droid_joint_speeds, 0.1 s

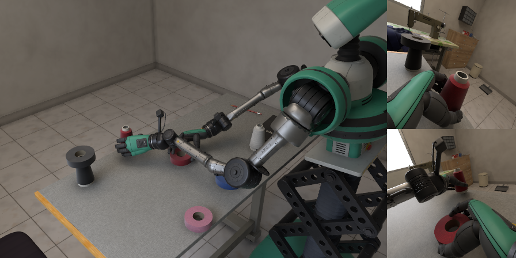R joints 74 -8 -109 51 -129 -8 -94, 493 300 776, -26 78 -57, 89 42 18, 74, tips 16 4 125, 21 84 127, 4 102 125, -13 98 121, -28 93 107. L joints 27 31 -14 76 -23 -37 127, 689 421 807, 84 -17 -51, -27 -95 -13, 50, tips 15 -14 124, 21 -77 125, 4 -80 126, -12 -80 122, -27 -76 109. Torso joints 222. Camera -307 1108 1615, 57 -62 -53, -73 -68 1

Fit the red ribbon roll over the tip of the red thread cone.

[0.00, 0.00, 0.00, 0.00, 0.00, 0.00, 0.00, 0.38, -0.002, -0.011, 0.009, 0.003, 0.013, 0.001, 0.000, 0.000, 0.000, 0.000, 0.000, 0.000, 0.000, 0.000, 0.000, -0.13, 0.24, 0.10, 0.35, 0.36, -0.16, -0.20, 0.64, 0.000, 0.000, 0.000, 0.000, 0.000, 0.000, 0.000, 0.000, 0.000, 0.000, 0.000, 0.000, 0.000, 0.000, 0.000, 0.000]
